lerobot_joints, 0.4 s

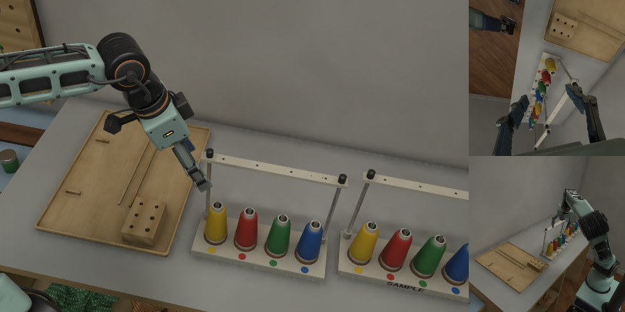R joints -75 42 -117 117 34 63 5, 411 -146 338, 21 -33 -92, 84 55 0, 90. Torso joints 387. Base. Camera -209 -309 1028, 69 10 -72, 20 -98 6
{"j1.pos": -74.8, "j2.pos": 41.5, "j3.pos": -116.8, "j4.pos": 116.5, "j5.pos": 34.1, "j6.pos": 62.9, "j7.pos": 5.4, "grip.pos": 65, "t1.pos": 386.9, "forward.pos": 0.0, "left.pos": 0.0, "turn_left.pos": 0.0}

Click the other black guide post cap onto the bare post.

{"done": true}
